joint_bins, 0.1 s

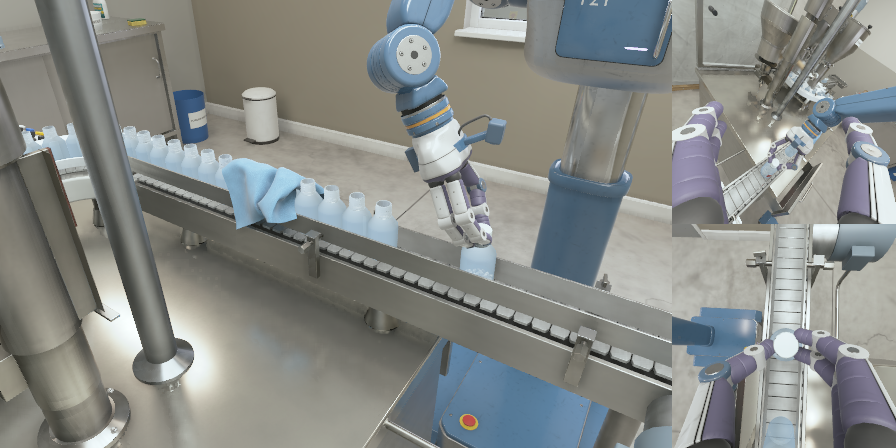R joints 132 -10 97 54 -47 -41, 543 -54 512, -5 50 -87, 99 10 0, 18, tips 0 -17 143, 12 18 146, -12 17 145. L joints 167 13 126 99 -47 -27, 564 81 785, 57 -77 -29, -65 -64 41, 126, tips 0 75 145, 12 -74 147, -12 -74 147. Torso joints 845. Camera 1087 101 849, -70 -49 -52, -56 83 -2

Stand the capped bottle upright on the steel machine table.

135 128 129 125 124 132 5 128 127 128 128 128 128 128 128 128 128 128 128 128 128 128 255 128 128 128 128 128 128 128 128 128 128
